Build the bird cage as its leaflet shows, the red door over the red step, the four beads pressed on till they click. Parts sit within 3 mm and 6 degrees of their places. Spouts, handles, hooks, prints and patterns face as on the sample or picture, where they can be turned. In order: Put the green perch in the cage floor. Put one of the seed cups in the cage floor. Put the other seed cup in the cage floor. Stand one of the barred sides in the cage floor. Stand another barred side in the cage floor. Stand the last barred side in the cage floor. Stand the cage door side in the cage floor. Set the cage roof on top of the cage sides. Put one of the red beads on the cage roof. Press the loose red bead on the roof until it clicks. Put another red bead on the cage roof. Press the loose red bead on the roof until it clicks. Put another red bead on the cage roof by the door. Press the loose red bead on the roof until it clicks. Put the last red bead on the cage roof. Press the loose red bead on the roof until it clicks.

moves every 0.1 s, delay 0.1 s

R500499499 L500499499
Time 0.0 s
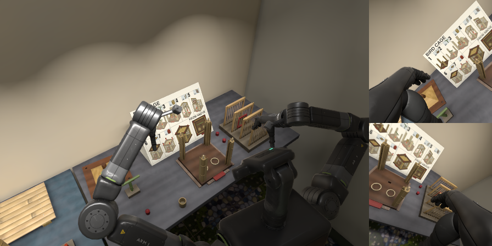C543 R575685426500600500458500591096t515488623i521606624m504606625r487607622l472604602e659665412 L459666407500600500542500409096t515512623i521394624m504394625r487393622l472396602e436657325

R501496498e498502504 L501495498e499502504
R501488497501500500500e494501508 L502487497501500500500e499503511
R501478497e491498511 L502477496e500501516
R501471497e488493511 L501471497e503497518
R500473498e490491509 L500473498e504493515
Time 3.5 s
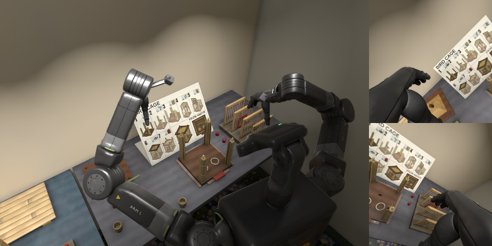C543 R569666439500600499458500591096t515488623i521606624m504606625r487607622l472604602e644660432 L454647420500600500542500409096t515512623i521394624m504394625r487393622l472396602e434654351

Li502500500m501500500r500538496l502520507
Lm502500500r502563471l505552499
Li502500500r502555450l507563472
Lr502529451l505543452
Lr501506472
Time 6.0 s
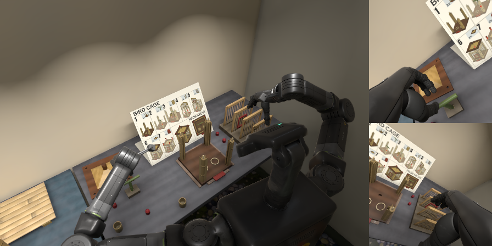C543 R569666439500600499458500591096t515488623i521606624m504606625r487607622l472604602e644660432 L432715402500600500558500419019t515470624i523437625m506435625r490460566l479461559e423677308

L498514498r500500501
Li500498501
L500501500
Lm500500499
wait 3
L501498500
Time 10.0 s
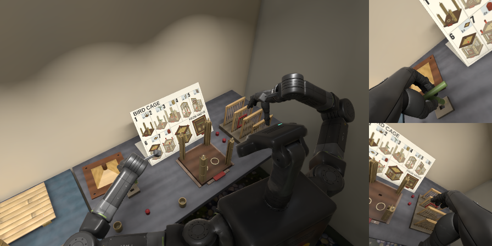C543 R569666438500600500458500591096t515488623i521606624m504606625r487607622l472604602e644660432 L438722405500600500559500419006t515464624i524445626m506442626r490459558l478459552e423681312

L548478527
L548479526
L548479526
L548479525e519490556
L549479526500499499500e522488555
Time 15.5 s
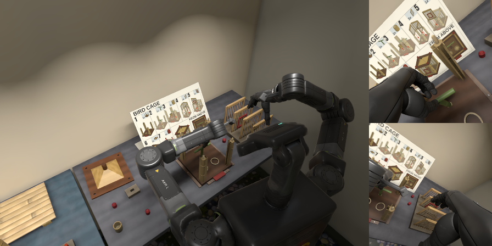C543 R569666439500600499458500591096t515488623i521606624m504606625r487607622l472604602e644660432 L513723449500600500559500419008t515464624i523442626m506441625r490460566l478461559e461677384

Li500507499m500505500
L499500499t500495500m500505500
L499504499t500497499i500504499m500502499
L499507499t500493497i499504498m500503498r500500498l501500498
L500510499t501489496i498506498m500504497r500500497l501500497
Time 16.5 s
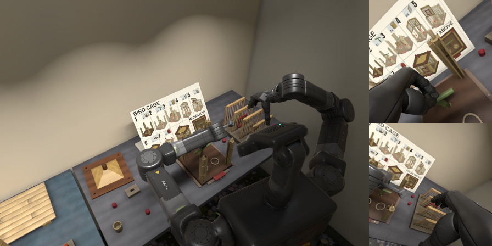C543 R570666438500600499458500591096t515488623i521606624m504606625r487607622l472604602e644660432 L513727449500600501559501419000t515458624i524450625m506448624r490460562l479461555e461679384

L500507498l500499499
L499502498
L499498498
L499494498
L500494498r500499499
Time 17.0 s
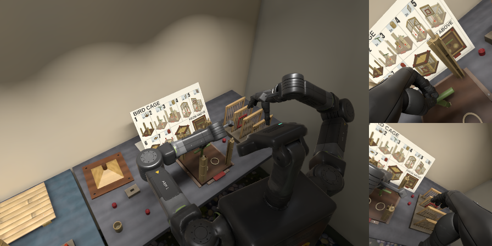C543 R569666439500600499458501591096t515488623i521606624m504606625r487607622l472604602e644660432 L513726449500600500559500419000t515458623i524450625m506449624r490459560l479460554e461679384

Lt501493498
Lt501492497m500503499r500499498l500499499
Lt501491497r500499498l500499498
Lt501491497i499505498r500499498
Lr500499498l500499498
Ri501500500r500492501l500499501 Lr500499498
Ri502500500m501500500r500462496l502480507
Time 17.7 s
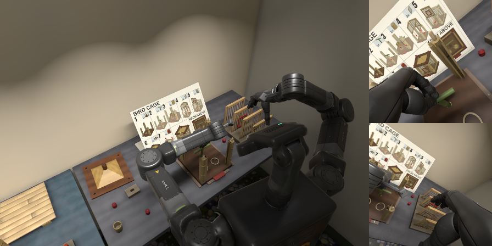C543 R569666439500600499458500591096t515488623i521606624m504606625r487607622l472604602e644660432 L513725449500600500559500419000t515457623i524450625m507449624r490458557l478459552e461679384

Rm502500500r502437471l505448499
Ri502500500m502500500r502445450l507437472
Rr502472451l505457452
Rr501494471
Rl500500481 Li498504499m499503499
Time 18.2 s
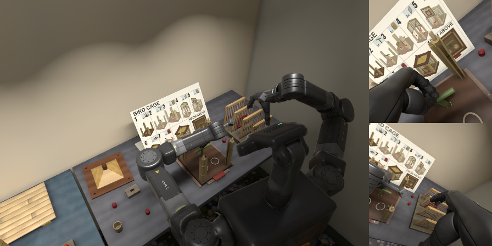C543 R569666439500600499458500591096t515488623i524605624m506606625r489540577l479539580e644660432 L513725449500600500559500419000t515457624i524450625m507449624r490457556l478458551e461679384

Rr500501497
Rr500501499l501500498 L499495499t500499499i499501499m499500500
L499489498r500501501l501501501e500491500
L496476497t500501500i500499500m500498501r500501502
L493463494t500510501i501489502m501489501r500502503l501502503
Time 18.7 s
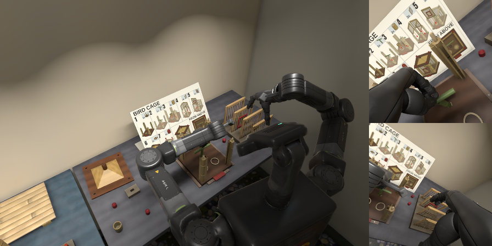C543 R569666439500600499458500591096t515488623i524605624m506606625r490540567l479539560e644660432 L513724449500600500559500419000t515458623i524450625m506448625r490457556l478458551e461678384

R498500497t500505501i500491501m500494500 L485454489501501500500t500520501i501481501m501484501r500502506l501502506
R494501495500499500500t500511501i500486501m500489500e499498500 L477451483501502501500t500522501i500478500m500480500r500501504l500501504e490487493
R488504491500497500500t500511501i500486500m500488500e498493500 L467455477502503501500i499485499m500486500e471477477
R480508486500495500500t500513500i500489500m500488500e497488499 L460463472502503501500i499492499r500500502l500500502e463477468
R473512481500493500500t500512500i500488500m500488500e494483499 L454475468503504501500
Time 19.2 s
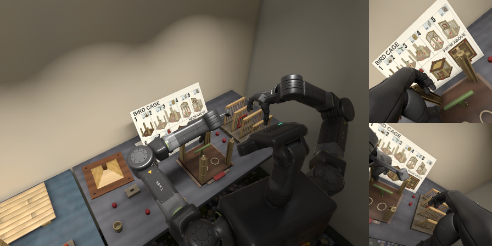C543 R568667438500600499457501590082t515497624i524592625m506597625r490540567l479539560e644659432 L505704443499600501557502418036t515479625i524428626m506428626r490459562l479461556e454669379

R467516476501492500500t500513500i500487500m500488500e486482502 L453491466503504502500r500500502
R463518474500491500500t500513500i500489500m500488500e477486507 L450503465503504502500r500500502l500500502
R462519474500491500500t500511500i500495500m500489500e469494512 L451514466503504502500r500500502
R462518475500490500500t500503500i500497500m500495500 L451518466503504502500
R462518474500490500500t500502500m500496500 L452520466503504502500
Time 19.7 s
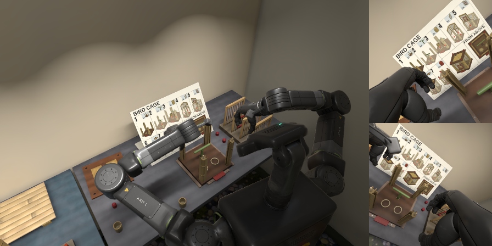C543 R552675427500600499445501584047t515516624i524576625m506579625r490540567l479539560e635652435 L482700428496600507552508415041t514482625i524425625m506426626r490460565l479461559e434668356

R462518473500490501500i500498500m500499500r500500499l500500499 L452519466503503502500
R463519473500491501500t500509499i499495499m500495499r500500498l500500498 L452519466503504502500
R463519473500491501500t500501500i500499500m500499500r500500499l500500499 L453518465503504502500e487508425
R463519474500491500500t500507499i500497500m500496499 L454518463503504502500e494504422
R463519475500490500500t500498500i500503500m500502500r500500501l500500501 L457518460503503502500
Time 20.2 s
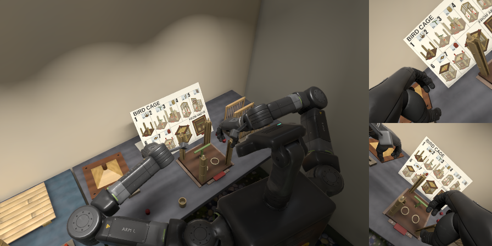C543 R534684415500600500433500574036t515521624i523572625m506573625r490540565l479539559e615652440 L459710412494599513545514412041t514482625i524425625m506426626r490460566l478461560e423675323

R464520475500490500500i500502500 L459518457503503501500
R466522476500491501500 L463518455503503501500
R468525477500492501500 L466516453503503501500
R469528478500492501500 L470516450503503502500
R470530479500492500500e463512496 L473515448503503502500e534487432
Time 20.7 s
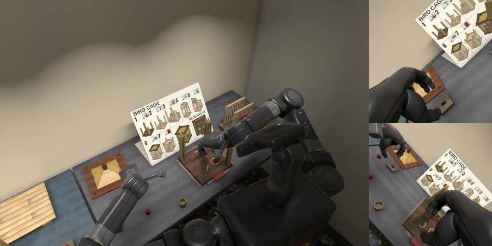C543 R516695403501600500422501563040t515520624i523574625m506575625r490540566l478539560e594655440 L439719391492598518540520411041t514482625i524425625m506426626r490460566l478461560e427674286

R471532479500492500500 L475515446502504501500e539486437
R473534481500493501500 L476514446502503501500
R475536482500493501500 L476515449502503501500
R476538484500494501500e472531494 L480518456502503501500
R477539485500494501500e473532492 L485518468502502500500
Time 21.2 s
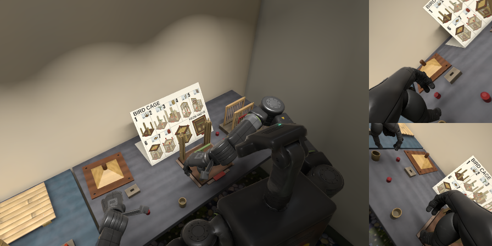C543 R502711393501600500415501552040t515520624i523574625m506575625r490540566l478539560e578663438 L427727366491597523535524409041t514482625i524425625m506426626r490460566l478461560e446666257

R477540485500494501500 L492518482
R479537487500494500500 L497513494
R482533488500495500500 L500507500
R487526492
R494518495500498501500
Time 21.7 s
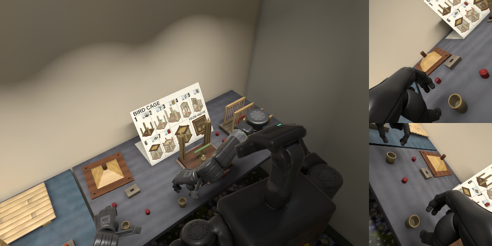C543 R491730386501600500410501544040t515520624i523574625m506575625r490540566l478539560e567676434 L422734357491597525533526409041t514482625i524425625m506426626r490460566l478461560e450663253

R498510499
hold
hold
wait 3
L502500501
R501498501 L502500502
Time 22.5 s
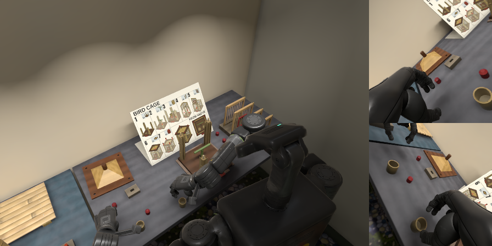C543 R489735385500600500409500542040t515520624i523574625m506575625r490540566l478539560e566680433 L422734357491597525533526409041t514482625i524425625m506426626r490460566l478461560e450663253

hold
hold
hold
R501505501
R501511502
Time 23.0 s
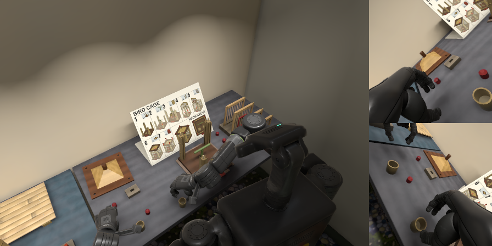C543 R489735385500600500409500542040t515520624i523574625m506575625r490540566l478539560e566680433 L423735357491597525533526409041t514482625i524425625m506426626r490460566l478461560e450663254

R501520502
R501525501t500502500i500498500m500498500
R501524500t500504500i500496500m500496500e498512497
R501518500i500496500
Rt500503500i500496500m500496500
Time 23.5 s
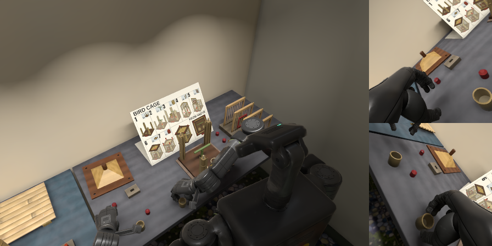C543 R489744385500600500409500542035t515522624i523572625m506572625r490540566l478539560e566685432 L423735357491597525533526409041t514482625i524425625m506426626r490460566l478461560e450663254

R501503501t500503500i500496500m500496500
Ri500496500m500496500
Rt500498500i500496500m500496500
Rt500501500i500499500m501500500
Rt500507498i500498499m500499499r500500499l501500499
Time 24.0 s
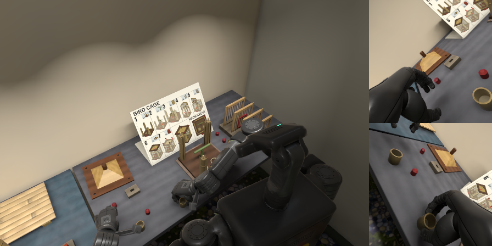C543 R489746385500600500409500542030t515522624i524567625m506567625r490540566l478539560e566686432 L423735357491597525533526409041t514482625i524425625m506426626r490460566l478461560e450663254

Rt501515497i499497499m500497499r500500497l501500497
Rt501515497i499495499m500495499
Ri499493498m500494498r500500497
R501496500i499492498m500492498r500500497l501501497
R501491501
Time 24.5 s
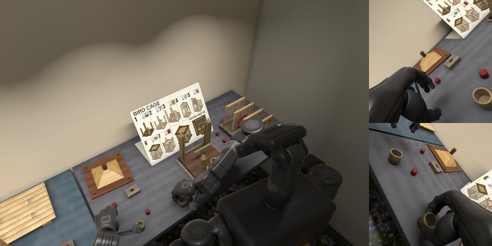C543 R489746385500600500409500542027t515526624i524568625m506569625r490540563l479539557e566686432 L423735357491597525533526409041t514482625i524425625m506426626r490460566l478461560e450663254

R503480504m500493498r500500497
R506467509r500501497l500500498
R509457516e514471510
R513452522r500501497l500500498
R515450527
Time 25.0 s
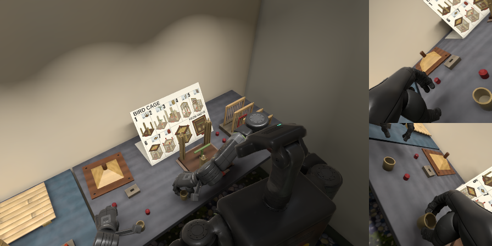C543 R491733389500600500409500542027t515526624i524567625m506568625r490541559l479540553e569680435 L423735357491597525533526409041t514482625i524425625m506426626r490460566l478461560e450663254

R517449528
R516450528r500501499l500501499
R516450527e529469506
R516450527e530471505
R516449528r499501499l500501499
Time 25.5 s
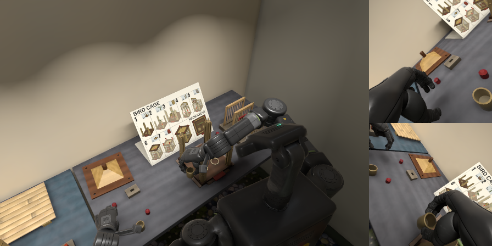C543 R499709402500600500409500542027t515526624i524567625m506568625r490542557l478541552e583666440 L423735357491597525533526409041t514482625i524425625m506426626r490460566l478461560e450663254

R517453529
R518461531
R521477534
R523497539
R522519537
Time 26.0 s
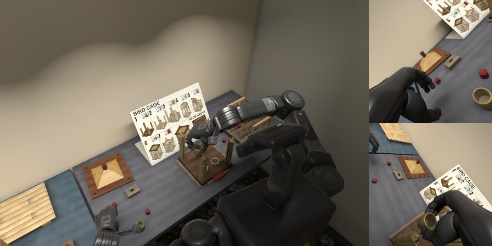C543 R507691417500600500409500542027t515526624i524567625m506568625r490543556l478542551e598657441 L423735357491597525533526409041t514482625i524425625m506426626r490460566l478461560e450663254

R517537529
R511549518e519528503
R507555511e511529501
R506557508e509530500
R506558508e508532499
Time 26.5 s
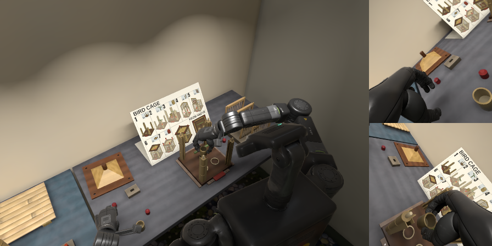C543 R513711428500600500409500542027t515526624i524567625m506568625r490543556l478542551e610669443 L423735357491597525533526409041t514482625i524425625m506426626r490460566l478461560e450663254

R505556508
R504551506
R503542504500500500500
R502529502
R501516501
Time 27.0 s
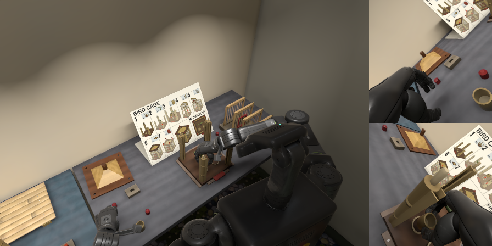C543 R515736431500600500409501542027t515526624i524567625m506568625r490543556l478542551e614684442 L423735357491597525533526409041t514482625i524425625m506426626r490460566l478461560e450663254

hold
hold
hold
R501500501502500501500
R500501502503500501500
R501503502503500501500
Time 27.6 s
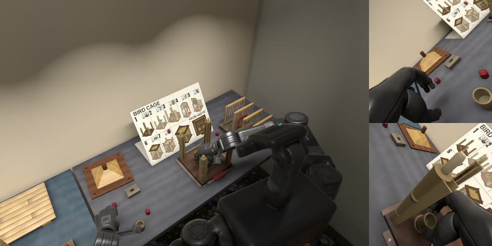C543 R515738431500600501409500542027t515526624i524567625m506568625r490543556l478542551e614686442 L423735357491597525533526409041t514482625i524425625m506426626r490460566l478461560e450663254

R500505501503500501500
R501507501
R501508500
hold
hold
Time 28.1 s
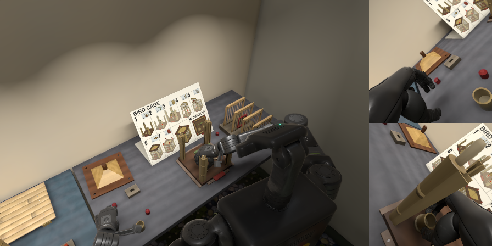C543 R515741431499600505409497542027t515526624i524567625m506568625r490543556l478542551e614688441 L423735357491597525533526409041t514482625i524425625m506426626r490460566l478461560e450663254

hold
Rt501506499i500497500m500496499 L504500501500502501500
Rt500499500i500499500m500499500 L509500501500505501500
Ri500501500m500501500 L516501501500510500500
Rt500499500i500502500m500502500 L522501501500514500500
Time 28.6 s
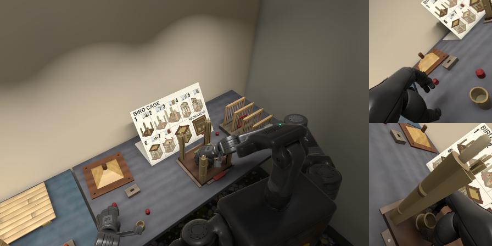C543 R515741431499600505409497542029t516524624i524568625m506568625r490543556l478542551e614689441 L425735357492596525529526408041t514482625i524425625m506426626r490460566l478461560e450663254

Rt500499500i500503500m500503500 L524502501500515500500
R500500501t500497500i500503500m500503500 L523502501500515500500
Rt500495500i500504500m500505500r500500503l500499503 L523502501500515500500
Rt500496500r500499504 L528503502500518500500
Rr500498507l501498506 L531504502500519500500
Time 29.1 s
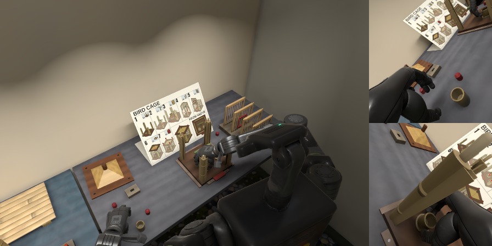C543 R515742431499600505409497542038t515520624i524573625m506573625r490542557l478541552e614689441 L435736358498596526505526404041t514482625i524425625m506426626r490460566l478461560e446644265

Ri500501500 L528505501499517499500
Rr500500504l500500503 L522507500499513499500
Rr500500502l500500502 L514514500500508500500
Rr500500502 L507519500500504500500t501495500i500504500m500505500
L502520500t501494500i500505500m500506500
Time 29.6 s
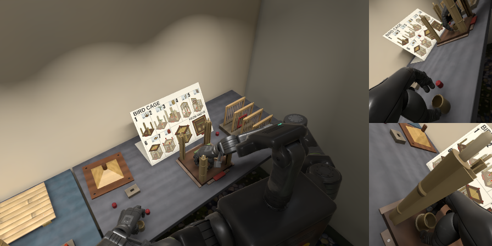C543 R515742431499600505409497542041t515519624i524574625m506575625r490541564l478540558e614689441 L446740358504597526484526405041t514482625i524425625m506426626r490460566l478461560e441639276

Rr500500502l501500501 L501516499t500494500i500505500
L501508500t500495500i500505500m500506500
Lt500500499i500505500m500501500
Lt500498499i500501500m500502499
Lt501491498i499502499m500504498r500500499l500500499
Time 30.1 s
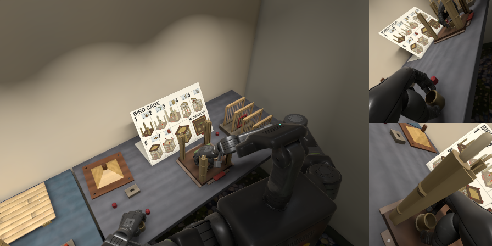C543 R515742431499600505409497542041t515519624i524574625m506575625r490541566l479540559e614689441 L446746358504597525483526405031t515477625i524432626m506432626r490460566l478461560e438645275

Lt501485497i499504499m500506498r500500497l501500497
Lt501484496i499506498m500507497
Lt501485497r500500497
Li499507499r500500497l501500498
Li499507499m500507498l501500498
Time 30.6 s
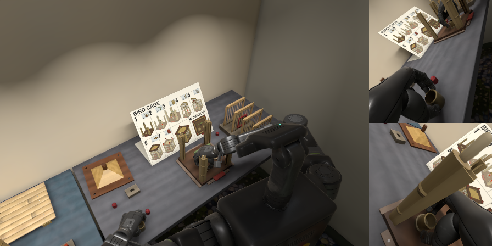C543 R515742431499600505409497542041t515519624i524574625m506575625r490541566l479540559e614689441 L446746358504597525483526405028t515475624i524432625m506432625r490460562l479461557e438645275

R501495500 L501495501r500500497l500500498
R501489501e499491502 L502488502r500500497l500500498
R503477503500501500500e501483503 L505480511
R505465506t500501500i500499500m500499500 L510474524500498500500r499499497l500499498
R508455513500502500500t500506500i500495500m500495500 L515473538500497500500
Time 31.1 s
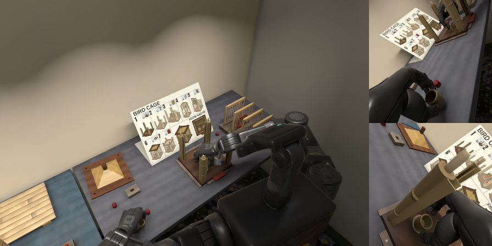C543 R515736432499600505410497543041t515519624i524574625m506575625r490541566l479540559e614686442 L447741360504597525484526405028t515475624i523432626m506432625r491460559l479461554e439642275

R512451520499503500500t500510500 L519476548500496500500
R517454529499505500500t500504500i500495500m500495500 L522479552500496500500r500499499l500499499
R520457535499506500500t500503500i500495500m500495500 L525477553501495500500
R522462539499507500500t500499500i500499500m500499500 L527476550500494501500
R524464541499507500500t500505499i499498499m500498499r500500499e519482495 L531475549500494501500t500486496r500499499l500499499
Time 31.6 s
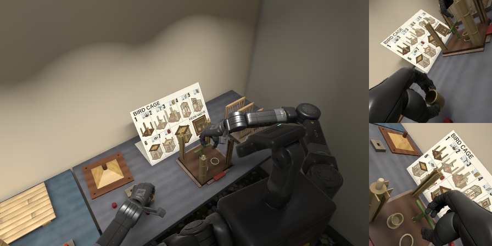C543 R522715444499600504413497549027t515526624i524567625m506568626r490541566l479540559e621675442 L456730383503597526490526404028t515475624i523432626m506432625r490458557l478459552e433662275

R525468543500507500500t500502500i500498500m500497500r500499500e519483494 L534475545500494500500
R526472544500507499500i500498500m500498500 L538474541501494500500
R527476546500508500500t500505499i500496499m500496499r500500499l500500499 L542473536500494500500
R528481547499508500500t500501500i500499500m500499500r501500500l500499501 L545474533500494501500e499540586
R528485549499508500500t500503500i500498500m500498500r500500499l500499500 L547474531500494501500
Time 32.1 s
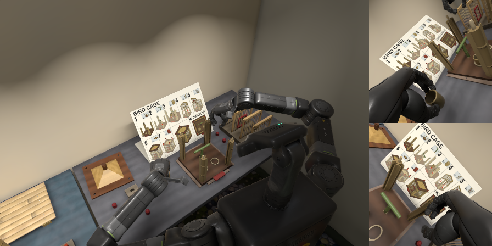C543 R534701465500600503420498559019t516530624i524564625m506564625r490540565l479540559e630668439 L474718404501597526500526403028t515475624i523432626m506432625r490458556l478458551e425689303

R529489550499509500500t499497501i500502501m500501501r500500501l500500501 L548473530500494501500
R529492550500509500500t499498500i500501500e505498498 L548472529500494500500
R530495549500509500500t500498500m500501500e504496498 L547473528500494500500
R530496548500508500500 L547475528500493500500
R529496548500509500500 L547479529500493500500
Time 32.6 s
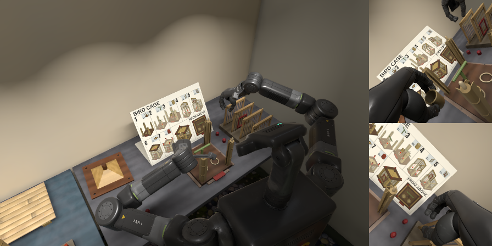C543 R547697489500600501429499570021t515529624i524565625m506565625r490540566l478539560e633667438 L496705419498597526510526404028t515475624i523432626m506432625r490458556l478458551e432697346

R528498548500509500500 L546494528500494500500
R527497548500509500500 L543512526500495500500e540501544
R524500543500507500500 L538530523500495500500
R519503535500506500500 L534540520500496500500
R513508522501504499500 L530547517500496500500
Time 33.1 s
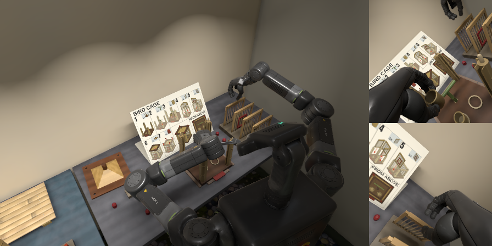C543 R561697512500600499439500579022t515529624i524565625m506565625r490540566l478539560e630667439 L516709432495597525519525405028t515475624i523432626m506432625r490458556l478458551e452696373

R506511511 L528550516501497500500
R502509502 L524550514501497500500e523523505
L522547513501497500500e521520504
L515537509
L509526504500499499500
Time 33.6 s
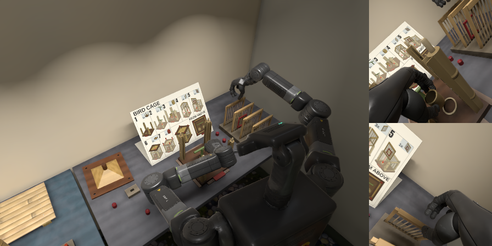C543 R563701517500600500441500581022t515529624i524565625m506565625r490540566l478539560e628669440 L529733440493597525524525406028t515475624i523432626m506432625r490458556l478458551e464708377

L502514500
L500505499
hold
R500499499
hold
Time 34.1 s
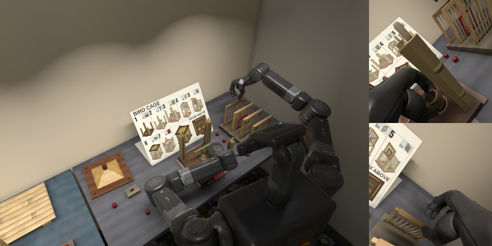C543 R563701517500600500441500581022t515529624i524565625m506565625r490540566l478539560e628669440 L530738441494597524525525406028t515475624i523432626m506432625r490458556l478458551e466711377

hold
hold
R498498497 L499498498
R498498496 L498498497
hold
hold
